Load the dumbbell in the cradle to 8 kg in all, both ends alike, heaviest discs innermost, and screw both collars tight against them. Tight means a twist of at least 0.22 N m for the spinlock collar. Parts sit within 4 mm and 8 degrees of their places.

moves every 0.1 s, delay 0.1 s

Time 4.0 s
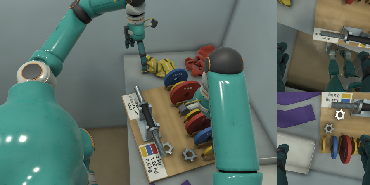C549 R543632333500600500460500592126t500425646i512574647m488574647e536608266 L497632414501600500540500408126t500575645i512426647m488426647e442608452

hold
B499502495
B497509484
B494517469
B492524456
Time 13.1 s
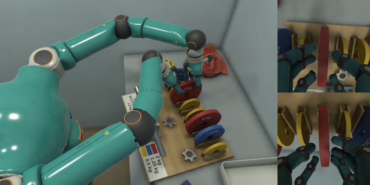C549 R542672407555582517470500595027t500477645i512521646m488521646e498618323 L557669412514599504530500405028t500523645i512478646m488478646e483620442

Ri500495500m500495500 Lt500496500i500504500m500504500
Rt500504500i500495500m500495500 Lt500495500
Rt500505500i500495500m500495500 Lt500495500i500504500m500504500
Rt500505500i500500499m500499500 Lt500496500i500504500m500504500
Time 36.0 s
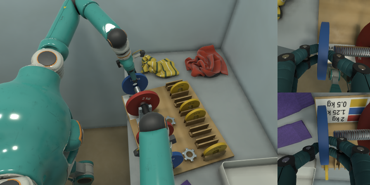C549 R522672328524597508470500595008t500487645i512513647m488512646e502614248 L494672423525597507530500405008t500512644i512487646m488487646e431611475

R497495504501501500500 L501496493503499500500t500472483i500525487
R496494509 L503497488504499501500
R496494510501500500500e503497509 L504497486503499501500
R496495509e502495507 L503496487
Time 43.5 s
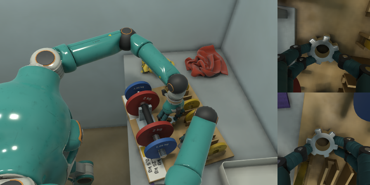C549 R550694344499600500444500583036t500473645i512524647m488527646e510630281 L533694381500600500592500540031t500523644i512471646m488480645e486631438

R498479492510495513500t500527489i500477491m500481494 L504472529487486499500t500475489i500528490m500512496
R496485488516493516500t500530488i500474490m500478493 L504476540481481500500t500472487i500530489m500515495
R494491487520491515500t500531486i500473489m500477492 L501480544477479501500t500471486i500531488m500516495
R492493486522490513500 L498483545476479501500e457499541
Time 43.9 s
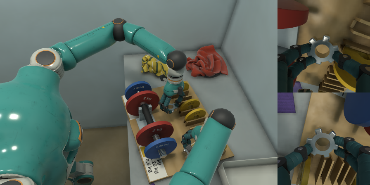C549 R548685341481597514440477577036t500473645i512524646m488527646e510629276 L535682392503598481583508556030t500523644i512471646m488480645e476627452

R490495487523491510500 L494488542476480503500e455500536
R490495488523491508500t500529487i500470487m500487496 L491491539475481504500e456501530
R489497488524492507500i500469487m500489497 L487494536475482506500e458504525
R488497488525494505500 L484496532475484506500e462505520
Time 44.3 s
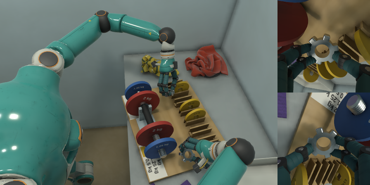C549 R544682336462583541436444553030t500475644i512526647m488519644e508637264 L532676410511585448562535570030t500523644i512471646m488480645e456628468

R486499488526495503500 L480500528474485507500e462503517
R485498489527496501500 L477500525473486508500
R485499489527499499500 L474503521473488509500
R484500489527501499500e476528468 L470506517473489510500
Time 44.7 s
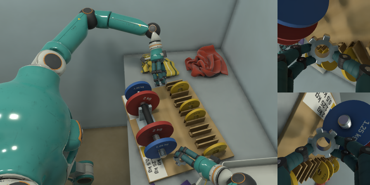C549 R538680332454559566436426522031t500475644i512526647m488519644e503649251 L524674422519560423541567562030t500523644i512471646m488480645e439629475

R483500490527503498500e474528470 L467507510473490510500
R482500491527505498500 L464509506472492510500
R482501492526506498500 L463510502473494510500
R483501493524507498500e464541486 L464510499475495510500i500532488m500515496
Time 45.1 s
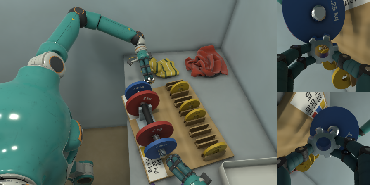C549 R530680328459528587434425493031t500475644i512526647m488519644e491662237 L509677427526527407522592533030t500523644i512471646m488480645e427630478

R486501494518507499500e468540495 L471509496480496508500
R491501495513505500500e475531500 L479507496486498505500
R495501498507503500500e487516501 L488504497492499502500
R498500500e496505501
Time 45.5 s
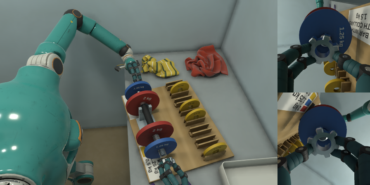C549 R525680325469502595431431479031t500475644i512526647m488519644e477678233 L497681426530502405509599505030t500523644i512471646m488480645e422632479

hold
Rm500490497 L500500500500501501500
hold
hold
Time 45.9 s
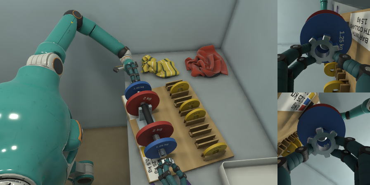C549 R524680325470501595431431479031t500475644i512526647m488519644e476679233 L496681425530499405509600502030t500523644i512471646m488480645e421633479

hold
hold
R499502507498497500500 L503503496498502499500
R499503514497496499500 L505505492495503498500
R498502514498497499500i500468486m500490498 L504504490
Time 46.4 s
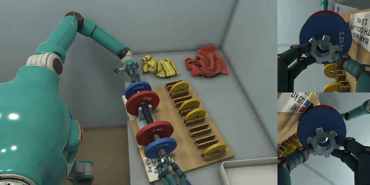C549 R524680327467503594431431478031t500475644i512526647m488519644e477679234 L496682424528497404510600500030t500523644i512471646m488480645e422635479

R497500511 L503501490
R496499510 L503499489
R496500511 L503499488
R497500512 L504500488
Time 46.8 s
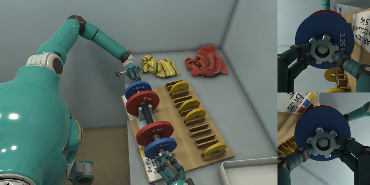C549 R523681332465504594431431478031t500475644i512526647m488519645e479680237 L498682419527495404510599497030t500523644i512471646m488480645e424639479

R497500511499501502500 L504500489500500499500
R498500508497500509500e503497500 L503499491503500492500t500471487i500532487m500514496
R500501504495500516500e505495499 L502498494506500483500
R500501504493500523500e505494499 L501498497507500476500
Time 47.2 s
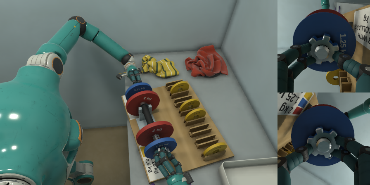C549 R522681336465504594438424480031t500475644i512525647m488519645e480680238 L499682416527495404519598500030t500523644i512472646m488480645e424640479

R501502504491500529500e503498502 L501497497509500471500
R500502503490500531500e501502504 L501497497510500469500
R500502503491501529500 L500497497509500471500
R500501503494501519500e499503503 L500498497506500482500
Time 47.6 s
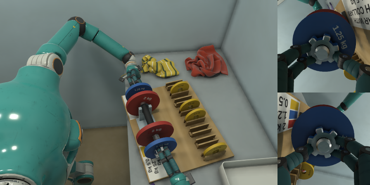C549 R522682336464501593475404491030t500475644i512525646m488519644e481679239 L499681416524497403558581512030t500523644i512472646m488480645e424641479

hold
L501500497
L501500497500499499500
hold
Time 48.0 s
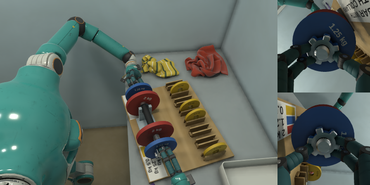C549 R522682336464500593486401495030t500475644i512525646m488519644e481680240 L499681415524498403566574514030t500523644i512472646m488480645e423641479

hold
R500499502t500522492i500475490m500493498 L500499498t500477491i500525491m500510497
R500498501t500508498i500491498m500498500 L500498499t500492498i500509498m500503499
Rt500499500i500501500m500501500 Lt500501500i500499500m500499500
R500497501t500498500i500502500m500502500 L499497498t500502500i500498500m500498500
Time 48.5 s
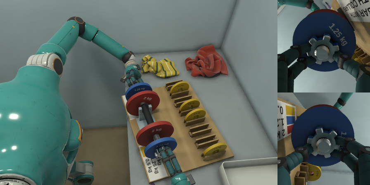C549 R522682336464500593486401495031t500474644i512525646m488519644e481680239 L499681416524497403566574515031t500524644i512471646m488480645e423641479

R500496501500501500500t500498500i500504500m500504500 L498495498500499500500t500503500i500497500m500496500
R499494501500502500500t500497500i500505501m500506501 L496494497501498501500t500503500i500495500m500494501
R498489500500503500500t500488500i500517500m500521502 L493490496501498501500t500513501i500485501m500478502
R498484500501503500500t500476500i500529500m500536502 L490486495500498500500t500524500i500472500m500463501
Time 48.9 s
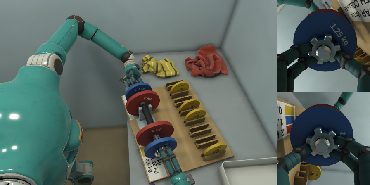C549 R522681336465501594486401495035t500469644i512525646m488518643e480680239 L498681415526499404565574517034t500528645i512472646m488482644e422638479

R497485500501503500500t500469499i500532499m500542500 L490485496500498500500t500533498i500463498m500454499
R497489500t500473498i500518500m500522500 L492490497501498500500t500528497i500482499m500476499
R493497498500501500500t500484498i500506500m500507500 L498490499t500517498i500496500m500493500
R488502497500501500500t500503501 L502487500t500499501i500505501m500503501
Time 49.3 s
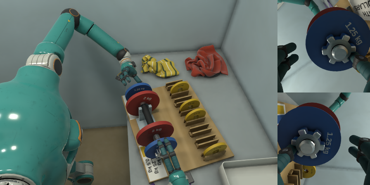C549 R521675336469500595485401495103t500437644i512557647m488558646e479678236 L494675413529500404565574520103t500561644i512440646m488441645e419630479

R482500496t500510502e488499486 L499481499t500492502m500504501
R479493495t500510502i500499500e488497484 L493478497t500491502
R481482495t500509501m500499500e489501490 L483480493500500500500t500489502
R487474497t500510501e494500495 L474488491t500488502
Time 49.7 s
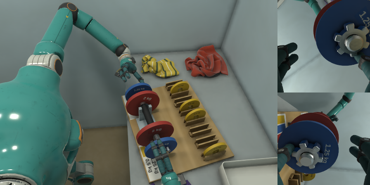C549 R514675335470500595485401496103t500436644i512556647m488556646e474678230 L494668413530500404565573520104t500565644i512444647m488444646e418622478

R500470502t500512502e506493500 L472500490t500489502
R513473505t500511501 L472513490t500489501
R524482509t500509501 L481526493t500495501
R531494512 L494530497t500499500
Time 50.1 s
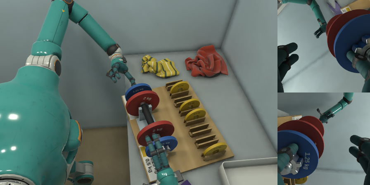C549 R512663334469500595487401496093t500445646i512556647m488556646e475676229 L483666409530500405566572521090t500552646i512444647m488444646e417612476

R529508511t500499500 L508529501t500503500
R523519509t500495500 L518523504t500507499
R512527506t500493500e503509512 L527511506t500510499
R501531503t500491500e495510505 L532500507t500512499
